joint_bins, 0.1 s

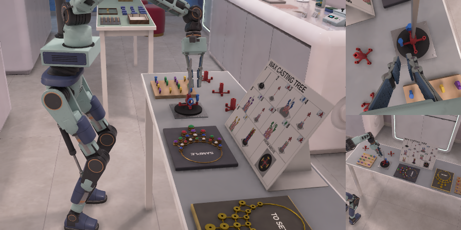R joints 52 57 56 88 -78 68 106, 583 -283 102, 8 -43 -90, -98 -20 1, 18. Torso joints 387. Base. Camera 516 -1766 658, -1 90 -43, 100 3 3

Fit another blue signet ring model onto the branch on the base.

123 127 129 135 127 129 139 48 128 128 128 128
